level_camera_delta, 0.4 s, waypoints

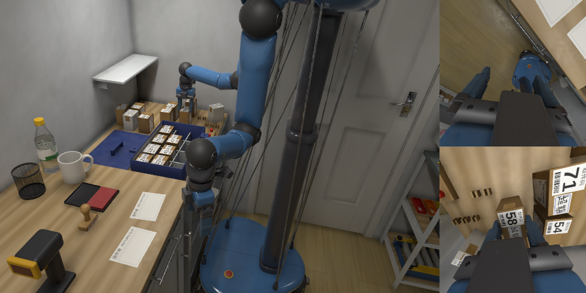R -141 738 1538, 0 100 0, -98 0 18, 52. L -19 639 624, 0 100 0, -38 0 93, 94. Base. Camera 1639, 3 53 85, 100 -6 0

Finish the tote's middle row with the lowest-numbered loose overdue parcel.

R500484497500500500497 L500500500 B500500500
